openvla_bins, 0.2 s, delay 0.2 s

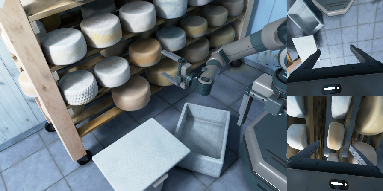R 107 -167 1190, -65 -48 59, 7 74 67, 128. L 324 107 610, 8 73 68, 62 50 -60, 128. Camera 1271, -7 -73 -68

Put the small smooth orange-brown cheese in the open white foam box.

128 127 127 128 128 128 255 128 128 128 128 128 128 255
